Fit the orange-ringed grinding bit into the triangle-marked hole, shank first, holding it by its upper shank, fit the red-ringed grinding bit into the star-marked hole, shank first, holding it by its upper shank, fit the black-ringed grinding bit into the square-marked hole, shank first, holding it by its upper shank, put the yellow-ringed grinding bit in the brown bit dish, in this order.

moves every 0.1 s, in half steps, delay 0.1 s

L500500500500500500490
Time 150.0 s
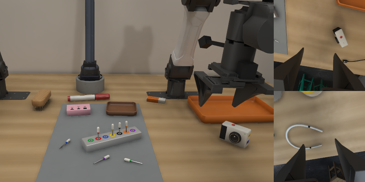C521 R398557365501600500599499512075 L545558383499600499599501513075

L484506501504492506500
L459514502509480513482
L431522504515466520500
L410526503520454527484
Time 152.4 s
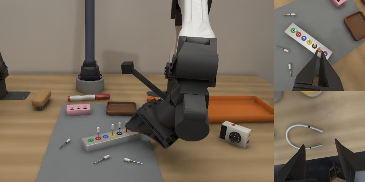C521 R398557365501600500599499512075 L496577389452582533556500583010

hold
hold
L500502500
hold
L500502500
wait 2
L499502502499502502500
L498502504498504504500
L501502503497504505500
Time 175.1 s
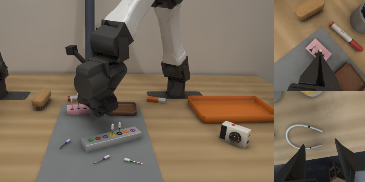C521 R398557365501600500599499512075 L459575422457581541569500572001

hold
L499500502
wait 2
L497500501504498500500
L497502501505496498500
hold
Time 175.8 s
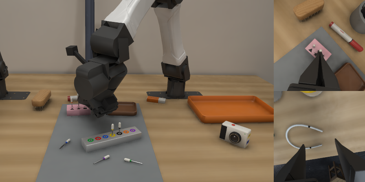C521 R398557365501600500599499512075 L459576422457580541569500572001

hold
hold
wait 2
L500504500503500499500
L500506500
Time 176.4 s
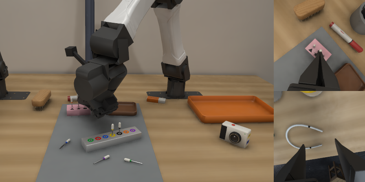C521 R398557365501600500599499512075 L459576422457580542568498573001

L499506502503500499500
L501506503503500499500
hold
hold
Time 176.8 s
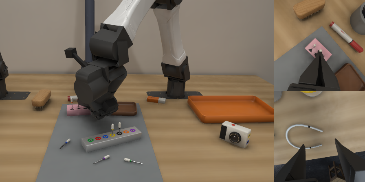C521 R398557365501600500599499512075 L459577422458580543568497573001

hold
hold
hold
hold
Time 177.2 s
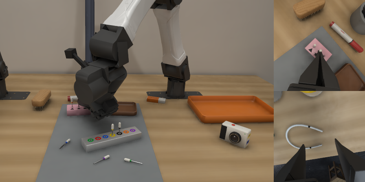C521 R398557365501600500599499512075 L459577423458580543568497573001

L500504500497500501500
L501506498494500504500
L501510498
L500514500
